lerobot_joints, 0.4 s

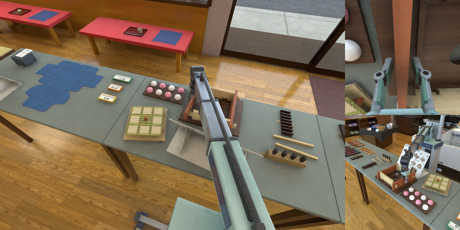R joints -23 82 187 164 0 -82 24, 789 317 60, 0 0 -100, -1 -100 0, 38. Torso joints 704. Base. Camera 25 195 886, 57 20 -79, 33 -94 0
{"j1.pos": -23.3, "j2.pos": 82.5, "j3.pos": 187.2, "j4.pos": 163.9, "j5.pos": -0.2, "j6.pos": -82.5, "j7.pos": 23.9, "grip.pos": 39, "t1.pos": 703.6, "forward.pos": 0.0, "left.pos": 0.0, "turn_left.pos": 0.0}

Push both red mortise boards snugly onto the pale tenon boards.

{"j1.pos": -23.3, "j2.pos": 82.4, "j3.pos": 187.3, "j4.pos": 164.0, "j5.pos": -0.2, "j6.pos": -82.4, "j7.pos": 23.8, "grip.pos": 0, "t1.pos": 703.6, "forward.pos": 0.0, "left.pos": -0.1, "turn_left.pos": 0.0}
